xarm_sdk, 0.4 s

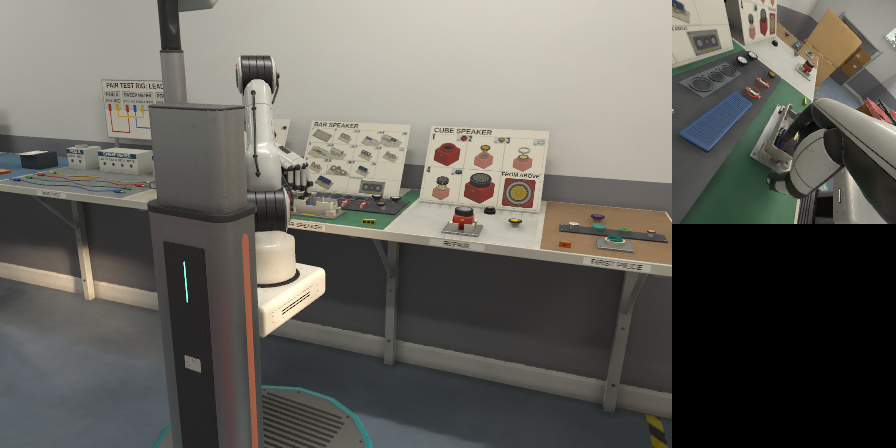R 503 199 52, 1 -3 -100, 10 -99 3, 41, tips 21 23 176, 21 107 177, 9 62 105, -14 57 94, -30 56 84. Base. Camera -1016 -778 493, 84 45 -29, 47 -88 0
arm.set_servo_cartesian([503.4, 198.7, 52.1, 178.1, -0.6, 5.6])
arm.set_gripper_position(254)
arm.move_thumb(21.1, 22.6, 176.2)
arm.move_index(21.2, 107.4, 177.3)
arm.move_middle(9.2, 61.9, 104.9)
arm.move_ring(-13.9, 57.2, 93.9)
arm.move_little(-30.2, 55.5, 84.3)
base.move(0.0, 0.0, 0.0)

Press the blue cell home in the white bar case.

arm.set_servo_cartesian([501.8, 199.0, 45.3, 179.6, -0.1, 5.6])
arm.set_gripper_position(269)
arm.move_thumb(21.0, 23.1, 176.1)
arm.move_index(22.1, 113.3, 179.1)
arm.move_middle(9.3, 61.7, 104.5)
arm.move_ring(-14.0, 56.6, 93.5)
arm.move_little(-29.8, 55.5, 84.5)
base.move(0.0, -0.1, 0.0)
